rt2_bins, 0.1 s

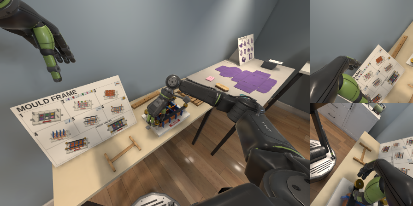R 438 -140 88, -1 0 -100, -33 94 1, 36, tips 15 21 124, 23 72 126, 7 72 126, -10 40 66, -21 39 60. L 443 127 424, 0 0 -100, -100 0 0, 96, tips 15 12 123, 21 -106 124, 4 -106 125, -13 -107 122, -28 -104 102. Base. Camera 102 -25 550, 70 -22 -68, -29 -96 0

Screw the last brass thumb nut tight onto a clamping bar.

0 128 128 128 128 128 128 186 128 129 127 128 127 128 128 127 128 128 128 128 128 128 128 128 128 128 128 128 128 0 128 128 128 128 128 128 128 128 128 128 128 128 128 128 128 128 128 128
